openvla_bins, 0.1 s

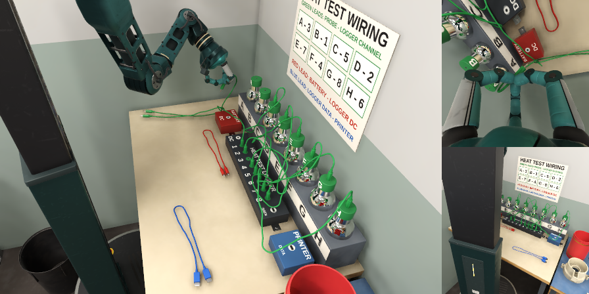R 13 -229 1156, 34 64 69, -66 -36 66, 1, tips 0 -10 137, 5 3 134, -9 5 138. Base. Camera 797, 1 -76 -65

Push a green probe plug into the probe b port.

142 123 118 131 142 120 29 128 128 128 128 128 128 128 128 128 128 128 128
